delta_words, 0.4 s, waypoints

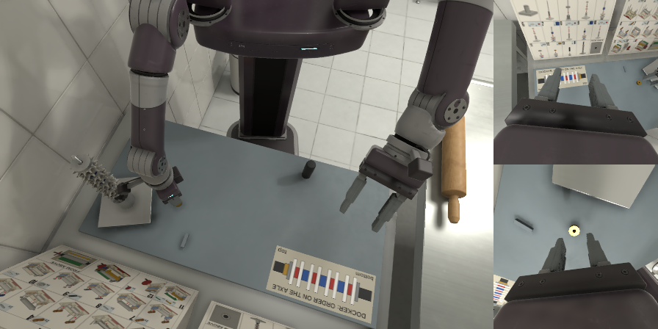R -204 766 266, 2 100 1, -52 0 85, 41. L 217 521 142, -39 68 -62, -83 2 55, 53. Base. Camera 849, 1 91 42, 100 -1 0

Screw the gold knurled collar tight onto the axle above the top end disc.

R right 2 down 53 near 4 ccw 2 tipleft 1 L right 0 B500500500
